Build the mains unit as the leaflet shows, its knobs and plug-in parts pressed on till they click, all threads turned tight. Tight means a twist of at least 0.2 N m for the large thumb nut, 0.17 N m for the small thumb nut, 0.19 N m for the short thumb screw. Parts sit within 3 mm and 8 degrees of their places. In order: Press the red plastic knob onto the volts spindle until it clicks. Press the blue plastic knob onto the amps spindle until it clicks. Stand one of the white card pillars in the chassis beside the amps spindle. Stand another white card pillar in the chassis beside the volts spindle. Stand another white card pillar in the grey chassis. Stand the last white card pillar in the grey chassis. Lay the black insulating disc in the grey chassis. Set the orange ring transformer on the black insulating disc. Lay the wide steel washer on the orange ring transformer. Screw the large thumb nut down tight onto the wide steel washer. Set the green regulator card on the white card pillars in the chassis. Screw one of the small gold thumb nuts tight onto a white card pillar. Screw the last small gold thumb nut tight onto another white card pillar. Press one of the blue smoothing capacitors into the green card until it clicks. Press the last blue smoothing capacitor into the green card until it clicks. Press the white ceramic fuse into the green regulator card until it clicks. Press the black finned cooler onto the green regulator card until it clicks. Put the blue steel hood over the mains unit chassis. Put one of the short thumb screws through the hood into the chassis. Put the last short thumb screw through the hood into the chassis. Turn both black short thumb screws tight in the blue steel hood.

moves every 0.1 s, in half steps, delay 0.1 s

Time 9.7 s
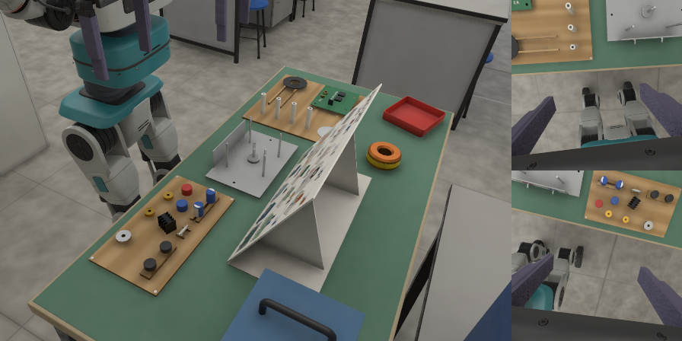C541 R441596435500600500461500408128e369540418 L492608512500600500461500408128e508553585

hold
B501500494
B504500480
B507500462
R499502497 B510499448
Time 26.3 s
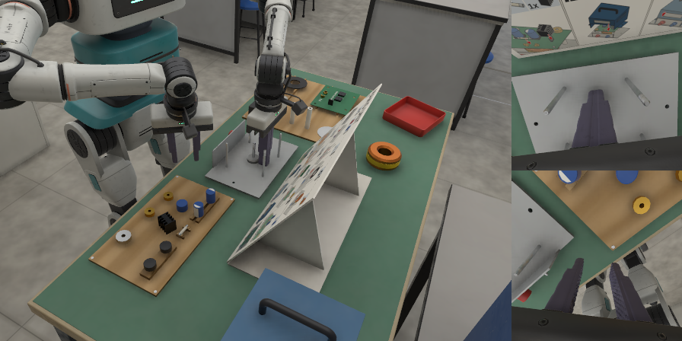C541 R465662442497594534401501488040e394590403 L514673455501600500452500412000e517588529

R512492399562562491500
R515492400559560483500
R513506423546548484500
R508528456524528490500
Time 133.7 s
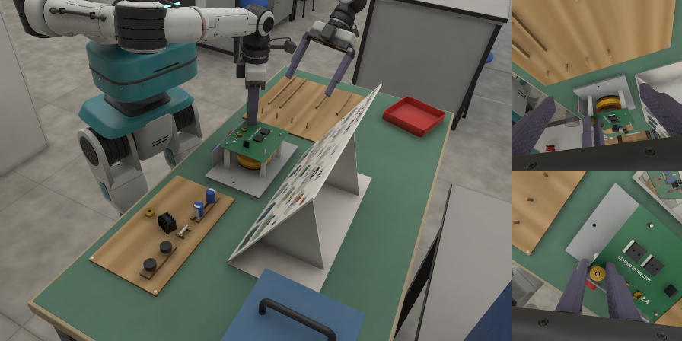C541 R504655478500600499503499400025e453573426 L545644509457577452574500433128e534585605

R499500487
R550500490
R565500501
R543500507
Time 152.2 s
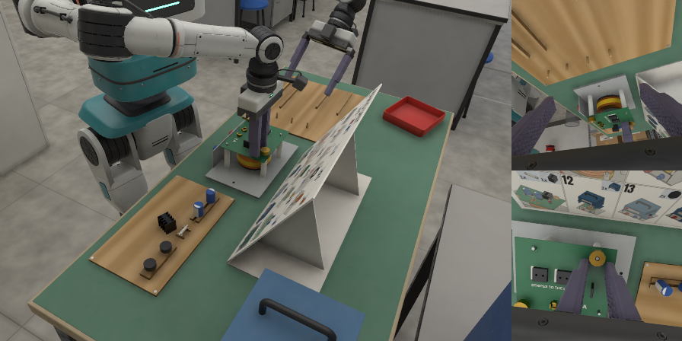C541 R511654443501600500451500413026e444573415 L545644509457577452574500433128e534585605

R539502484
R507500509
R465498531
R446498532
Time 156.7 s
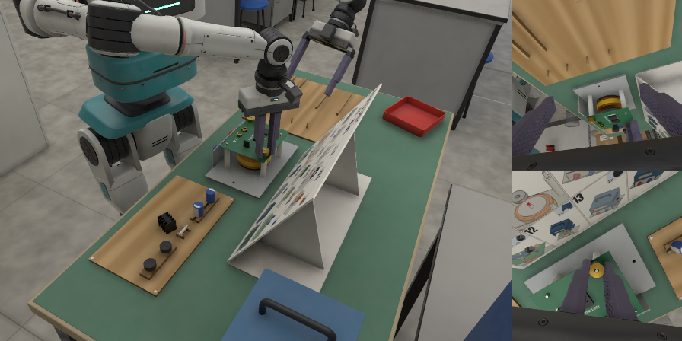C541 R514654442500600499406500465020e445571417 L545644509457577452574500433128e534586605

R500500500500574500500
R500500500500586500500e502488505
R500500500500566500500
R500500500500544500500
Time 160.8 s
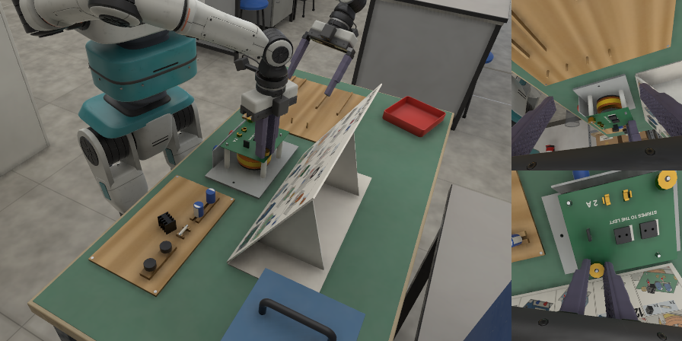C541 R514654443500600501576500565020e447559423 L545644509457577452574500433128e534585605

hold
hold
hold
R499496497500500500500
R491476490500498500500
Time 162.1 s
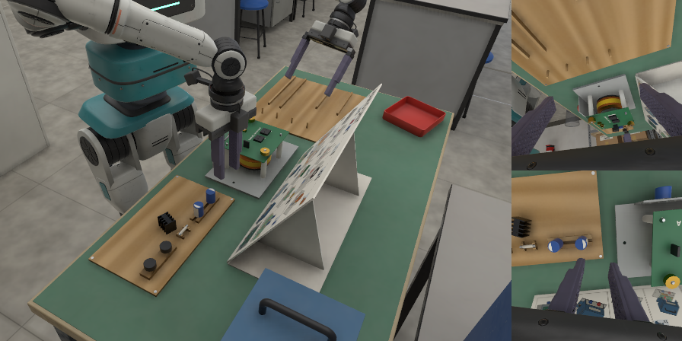C541 R489651419501600500566499575036e421554406 L545644509457577452574500433128e534585605

R446538447499492502500e448534470
R471542471499494502500e472540478
R489540489e495534487
R497526497e500514496
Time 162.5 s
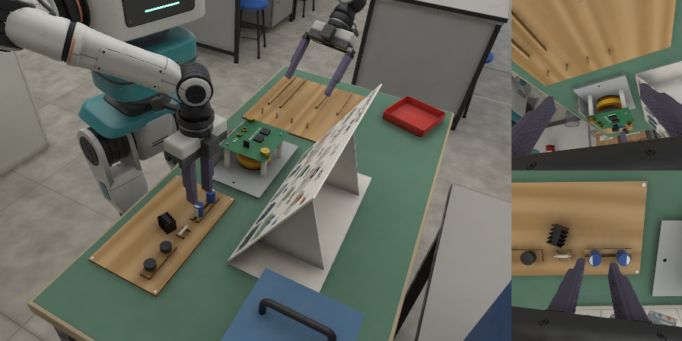C541 R477659408500600500560500580036e409562398 L545644509457577452574500433128e534585605

hold
hold
hold
R499514502500482500500
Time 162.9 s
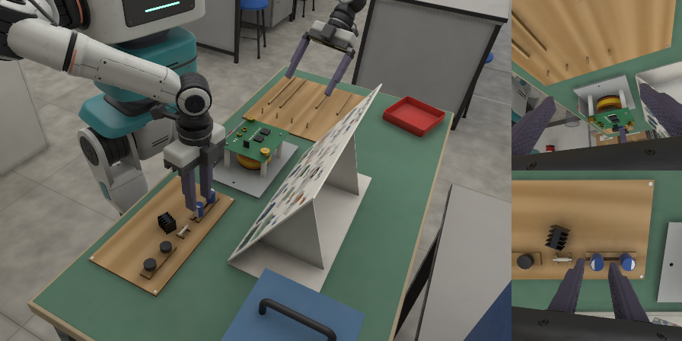C541 R477662407500600500560500580036e409564398 L545644509457577452574500433128e534585605

R498528504500468500500
R498536504500478500500
R500532500
R500520500
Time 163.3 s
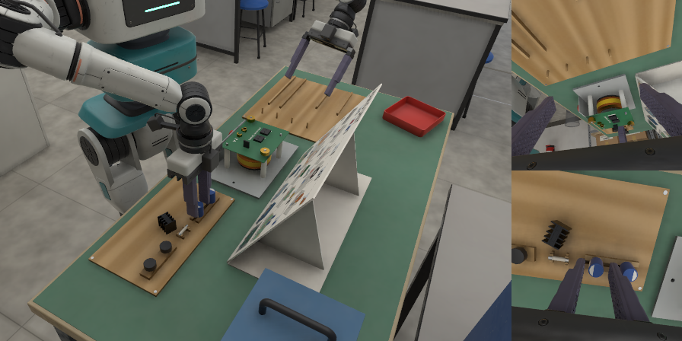C541 R477668408500600500547500588036e410567397 L545644509457577452574500433128e534585605

hold
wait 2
R500500500500500500464
hold
hold
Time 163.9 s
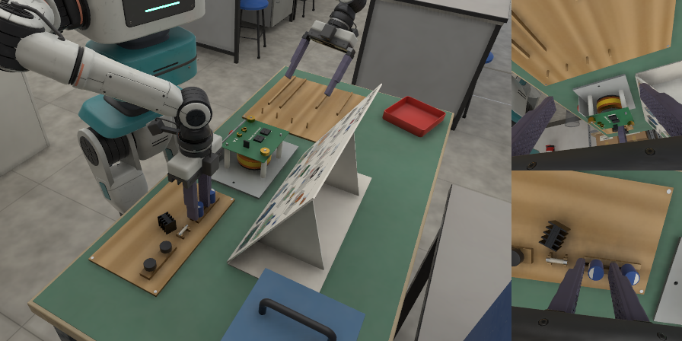C541 R477670408500600500547500588036e411568397 L545644509457577452574500433128e534585605

hold
hold
hold
R500482500500498500500
R501448503500496500500
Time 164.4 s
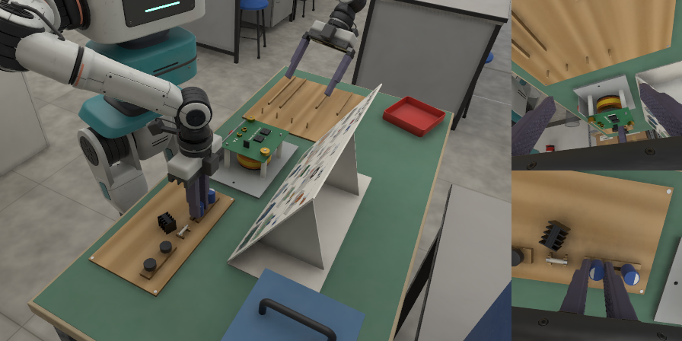C541 R477670408500600500547500588020e411568397 L545644509457577452574500433128e534585605

R506420511500482500500
R517406527500454500500
R527420539500430500500
R532450548499416502500e531482515
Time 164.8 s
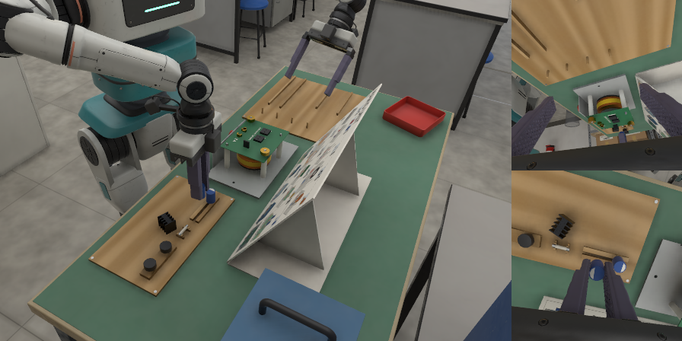C541 R478654410501600500531500595020e408562398 L545644509457577452574500433128e534585605

R533476551502410501500e539490516
R535488551502408501500e540500514
R535494551500408500500
R536494549500410500500
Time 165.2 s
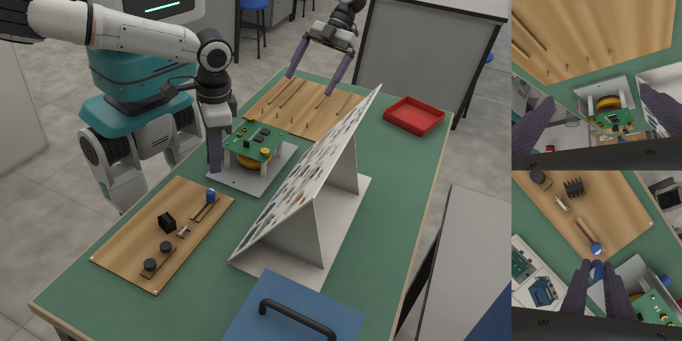C541 R486647421500600500466500594020e416559401 L545644509457577452574500433128e534585605

R535494551501410498500
R535494551501408498500
R533494551500408500500
R533494551500408500500e544504525
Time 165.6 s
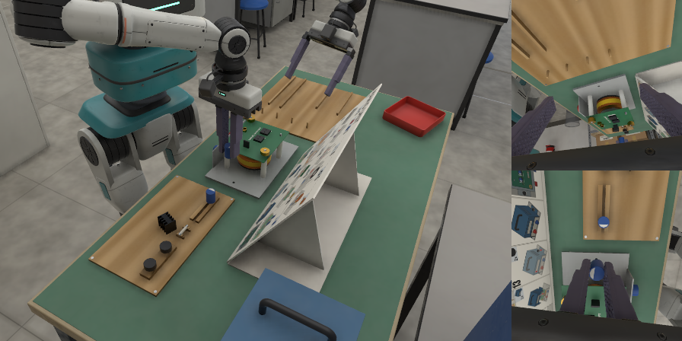C541 R493646432500600500414500550020e425562404 L545644509457577452574500433128e534585605

R533494551500408500500
R535494551500408500500
R535494551500408500500
R533494551500408500500
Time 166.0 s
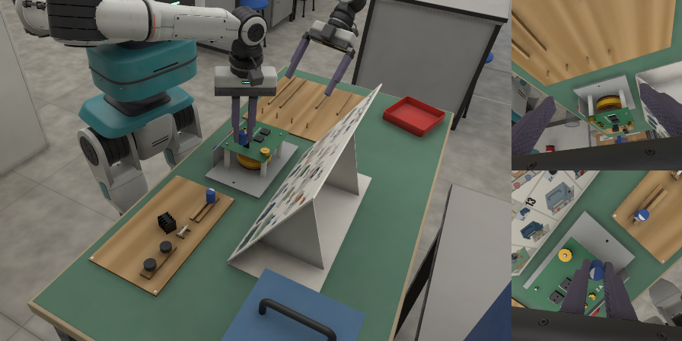C541 R501644443500600500401500483020e435564410 L545644509457577452574500433128e534585605

R534496549501410498500
R533498546500414500500
R525510539500432500500
R516526524500458500500
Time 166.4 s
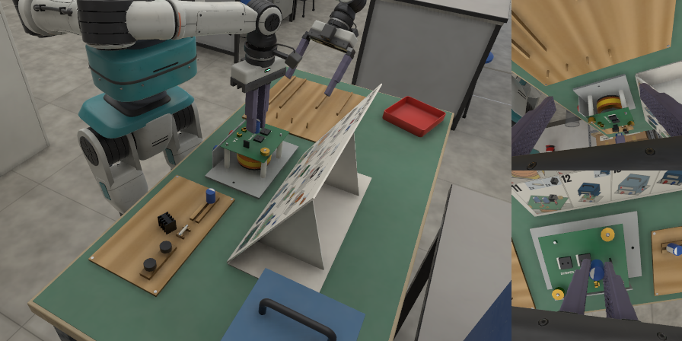C541 R508643454500600500434500425020e444567417 L545644509457577452574500433128e534585605

R507530509501480498500
R502516501
hold
R499500502500500500500
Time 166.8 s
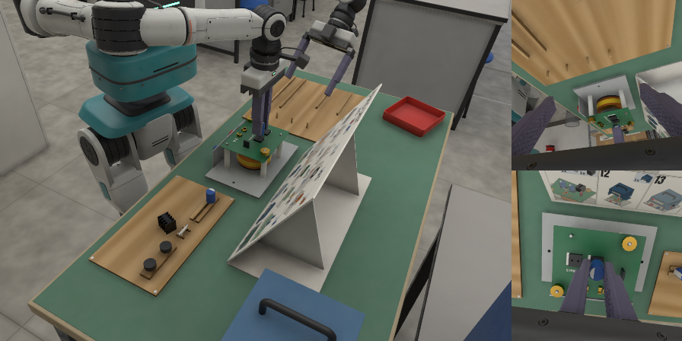C541 R510648457500600500450500413020e447571419 L545644509457577452574500433128e534585605

hold
R500500500
hold
R500500500499496502500
R497502501
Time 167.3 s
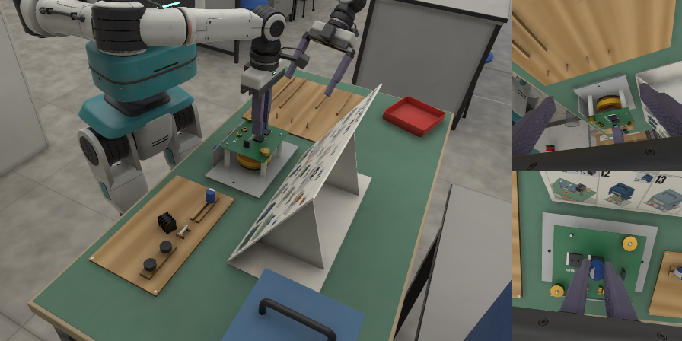C541 R510648458500600500450500413020e447571419 L545644509457577452574500433128e534585605

R497506501500496500500
R500508500
R500510500
R500510500
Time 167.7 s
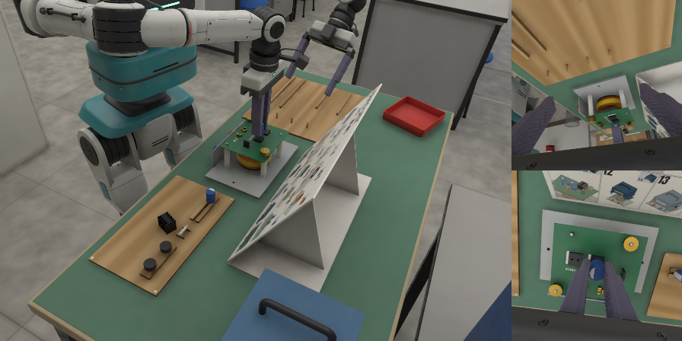C541 R510649458500600500453500412020e447571419 L545644509457577452574500433128e534585605

R500512500
R500514500e500502500
R500518500e500502500
R500526500e504510502
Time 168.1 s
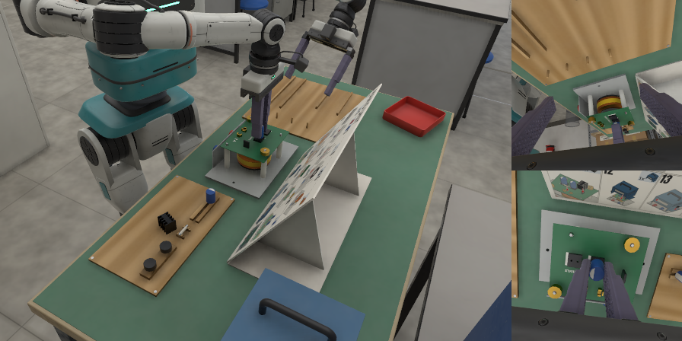C541 R510650458500600500453500412020e447572419 L544644509457577452574500433128e534585605

R500528500e504512502
R499530502
hold
hold
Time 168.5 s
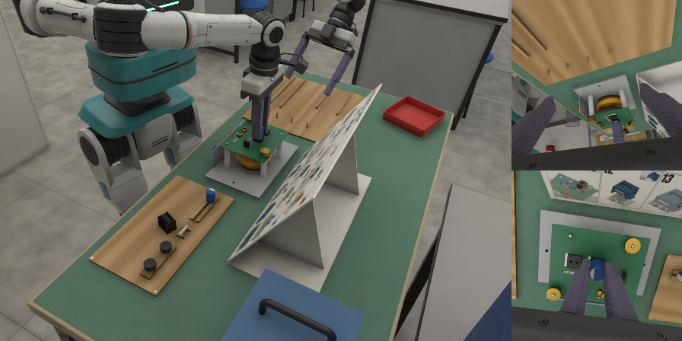C541 R510652458500600500453500412020e447572419 L544644509457577452574500433128e534585605

R499522502
R499512502
R499504502
R499498502
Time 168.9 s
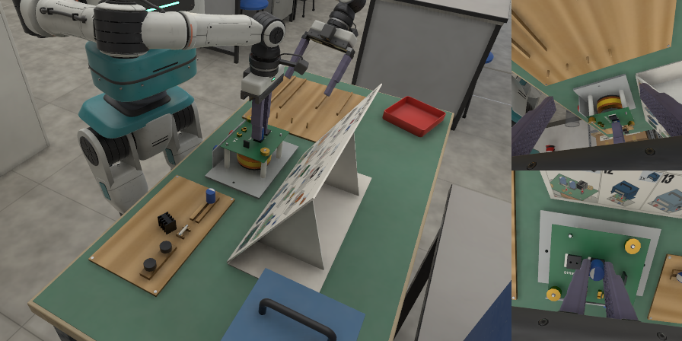C541 R510652458500600500453500412020e447572419 L544644509457577452574500433128e534585605

hold
R499496502
hold
hold
R500500500
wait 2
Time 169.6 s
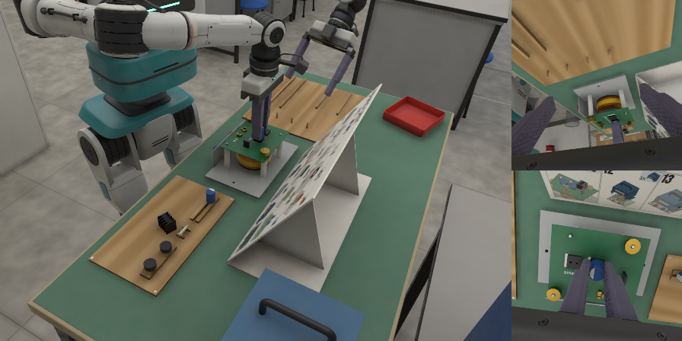C541 R510652458500600500453500412020e447572419 L545644509457577452574500433128e534585605

hold
R500500500500500500516
hold
hold
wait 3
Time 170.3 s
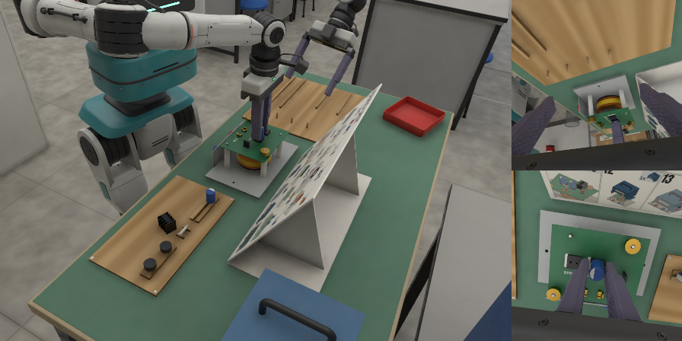C541 R510652458500600500453500412035e447572419 L545644509457577452574500433128e534585605

R497488497
R492460492
R479444472
R453464435
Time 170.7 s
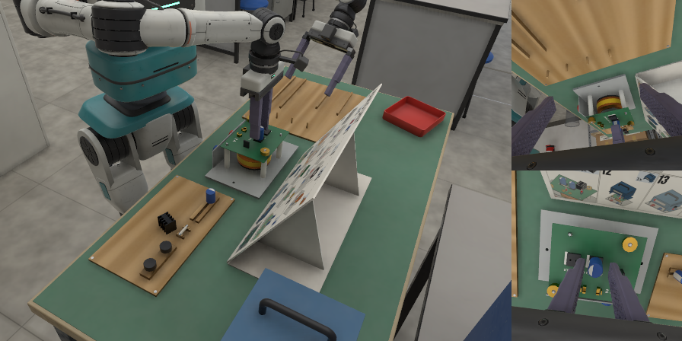C541 R510648457500600500453500412036e446570418 L545644509457577452574500433128e534585605

R434486408
R428498397
R429506399
R431520404e413508453
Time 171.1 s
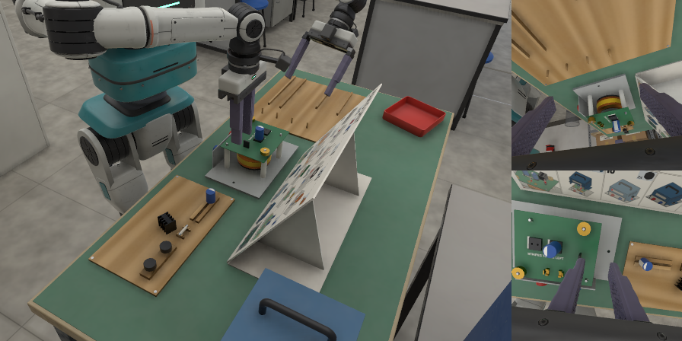C541 R495643436500600500453500412036e425568403 L545644509457577452574500433128e534585605

R440542415e427518463
R455568436e448530474
R473580461
R488568482
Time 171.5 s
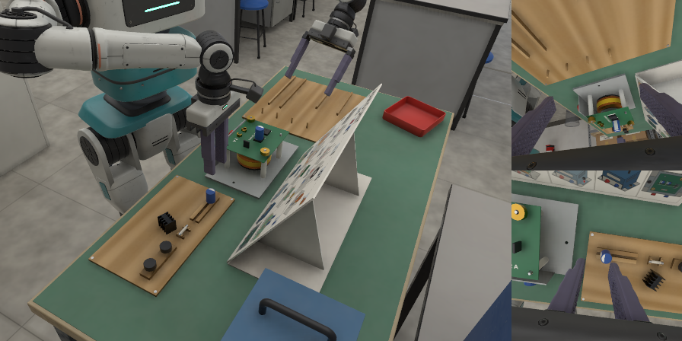C541 R484652421500600500453500412036e414572397 L545644509457577452574500433128e534585605

R496546494
R498522499
hold
hold
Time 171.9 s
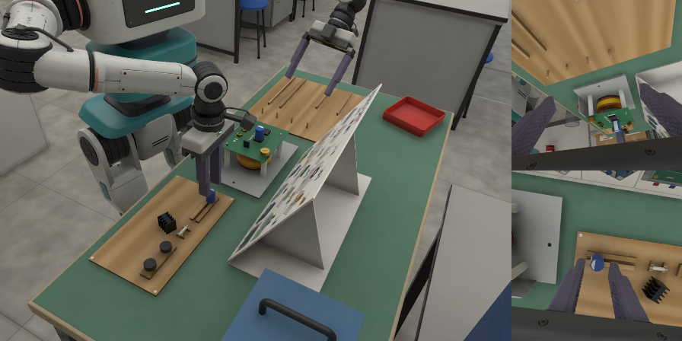C541 R482662419500600500453500412036e413577396 L545644509457577452574500433128e534586605

R500516500
R501532498
R501536498
R503528499
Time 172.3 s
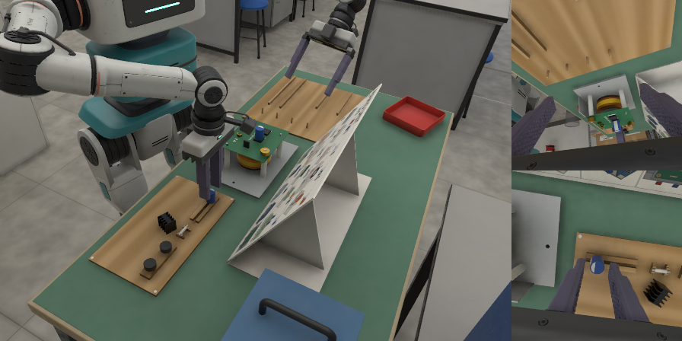C541 R482666419500600500453500412036e414579396 L545644509457577452574500433128e534586605

R501518498
hold
R500500500
hold
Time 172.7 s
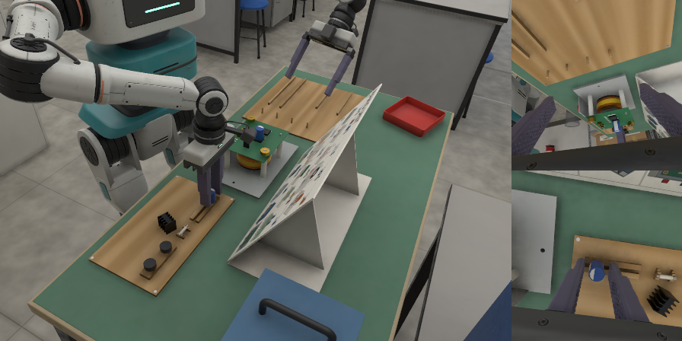C541 R483670418500600500453500412036e414581396 L545644509457577452574500433128e534586605

hold
hold
R500500500500500500464
hold
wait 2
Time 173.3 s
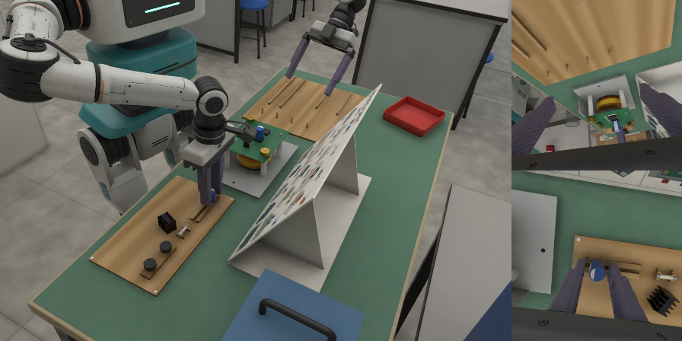C541 R483670419500600500453500412023e414581396 L545644509457577452574500433128e534586605

hold
hold
R500482500
R500450500
R502418501
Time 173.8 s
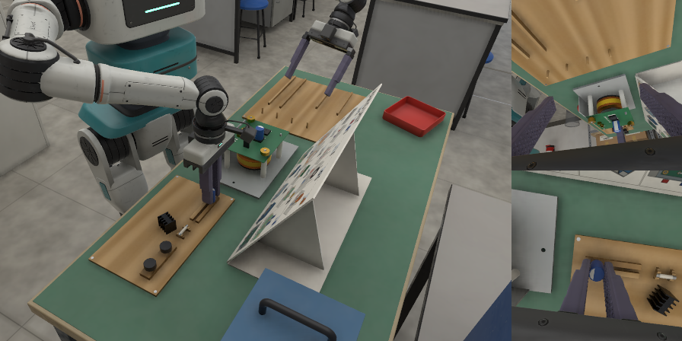C541 R483668419500600500453500412020e414580396 L545644509457577452574500433128e534586605

R502394505
R513390521e508442512
R531402545
R548432572
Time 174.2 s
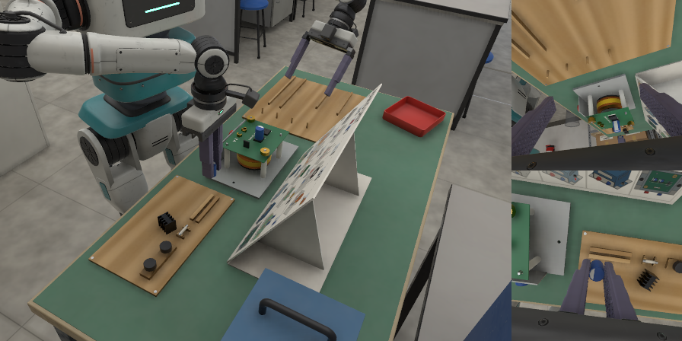C541 R484647420500600500453500412020e413570397 L545644509457577452574500433128e534586605

R560466590
R567488599
R567498604
R568502602e582494564
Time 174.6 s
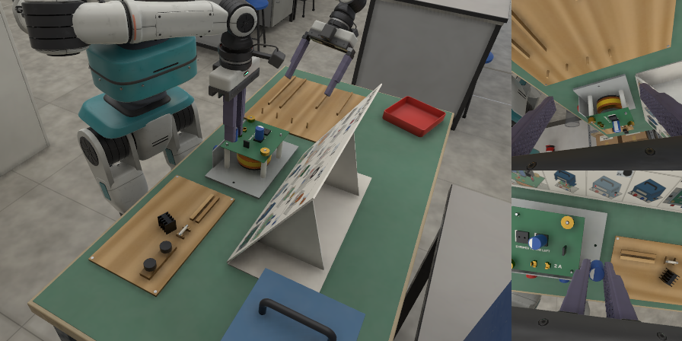C541 R496638439499600500453499412020e430565406 L545644509457577452574500433128e534585605

R568502602
R560512590
R544530566
R528544538
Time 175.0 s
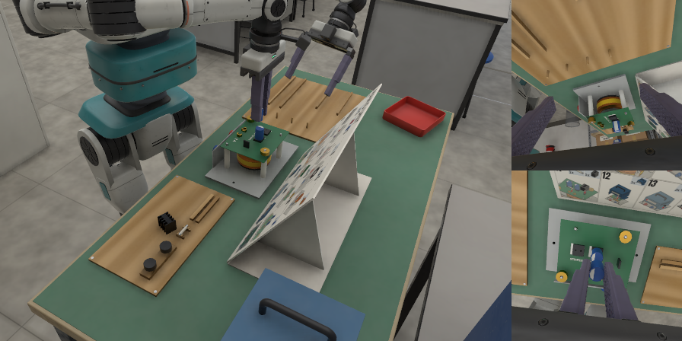C541 R512640462499600499453499412020e450566424 L545644509457577452574500433128e534585605

R512548518
R504536506
R502516501
hold
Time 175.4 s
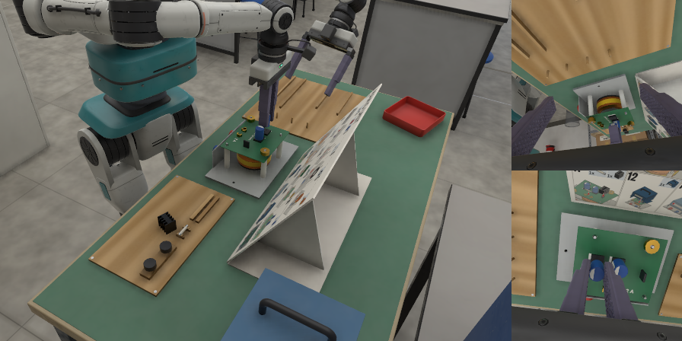C541 R515648466500600500453500412020e452570426 L545644509457577452574500433128e534585605

R500500500
hold
hold
R502500496500502500500
R502502496
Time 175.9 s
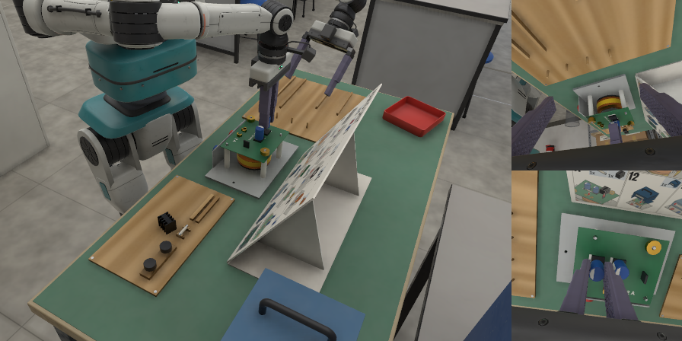C541 R515648466500600500453500412020e452571426 L545644509457577452574500433128e534585605

R501506498
R500510500
R500510500
R500510500
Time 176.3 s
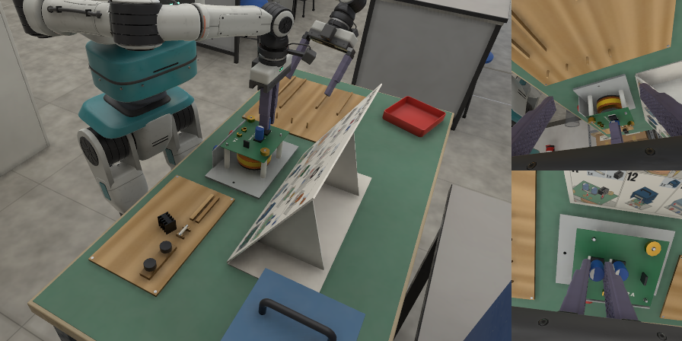C541 R515649465500600500452500412020e452571425 L545644509457577452574500433128e534585605

R500512500
R500516500
R500522500
R500526500
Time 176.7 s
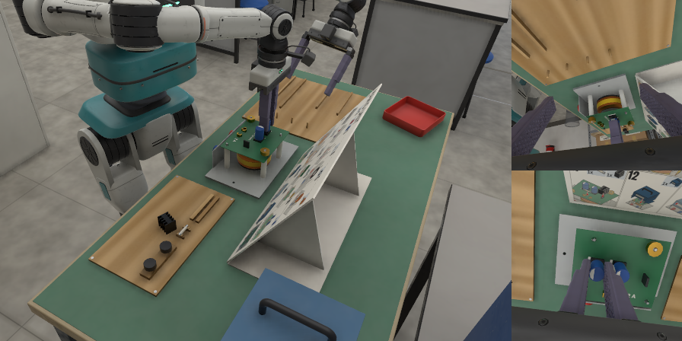C541 R515651465500600500452500412020e453572425 L544644509457577452574500433128e534585605

R500528500
R500530500
hold
R500526500
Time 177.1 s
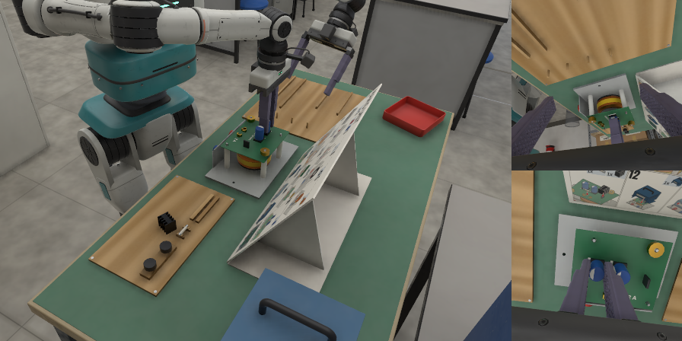C541 R515652465500600500452500412020e453573425 L544644509457577452574500433128e534585605

R500518500
R500510500
R500502500
R500498500
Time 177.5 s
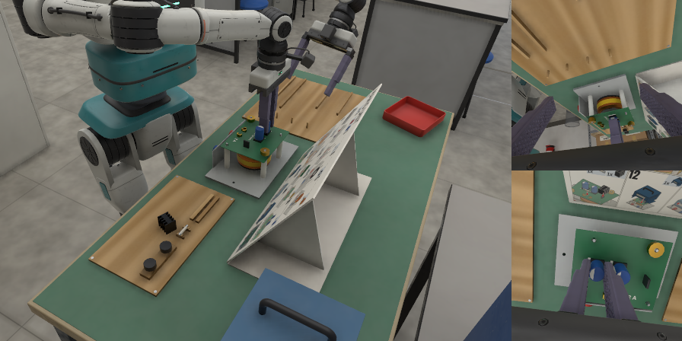C541 R515652465500600500452500412020e452573425 L544644509457577452574500433128e534586605

hold
hold
R500498500500500500510
R500498500500500500506
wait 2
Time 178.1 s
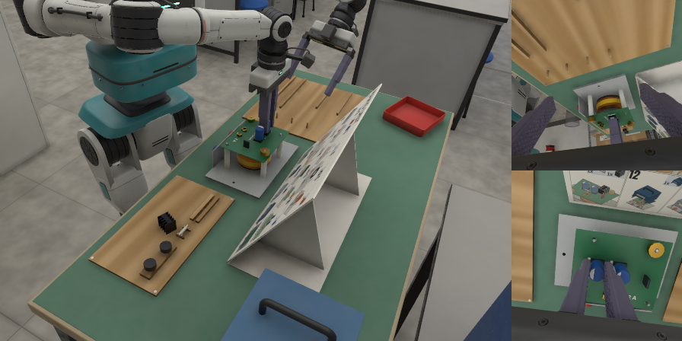C541 R515652465500600500452500412021e452572425 L545644509457577452574500433128e534586605

hold
hold
R499484497
R498454495502502501500
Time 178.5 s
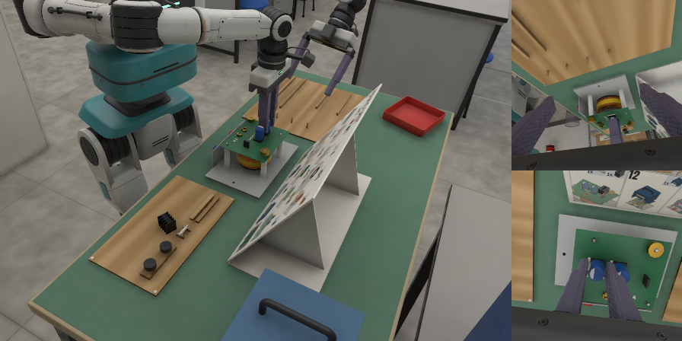C541 R515650465500600500452500412026e452572425 L545644509457577452574500433128e534585605

R491438475501512503500
R481442440502528505500
R472460410506542507500e453478452
R468482396508548508500e447492445
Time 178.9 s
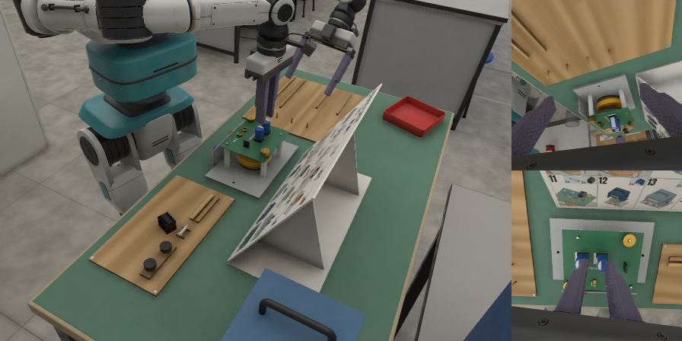C541 R512639456498600502440500420026e448567422 L545644509457577452574500433128e534585605

R463496391508550508500e444500447
R458502392508552508500
R450500397508552506500
R438500403508554506500
